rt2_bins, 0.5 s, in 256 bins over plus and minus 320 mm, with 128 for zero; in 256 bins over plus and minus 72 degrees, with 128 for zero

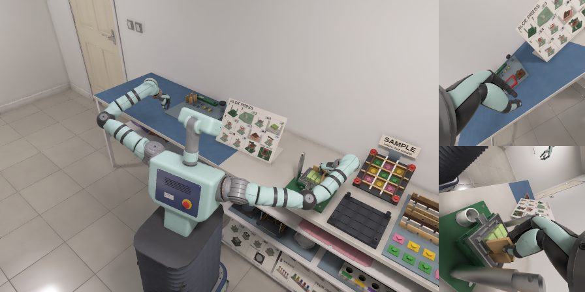R 520 -545 164, 32 1 -95, 16 99 6, 3, tips 12 31 105, 19 47 105, 5 47 105. L 454 398 314, 0 0 -100, -100 9 0, 1, tips 13 -29 104, 13 -49 105, 6 -37 62. Base. Camera -795 -582 1240, 71 35 -61, 47 -88 3

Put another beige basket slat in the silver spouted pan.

0 128 129 122 128 128 129 255 128 128 128 128 128 128 128 128 128 128 128 128 128 128 128 252 128 128 128 128 128 128 128 128 128 128 128 128
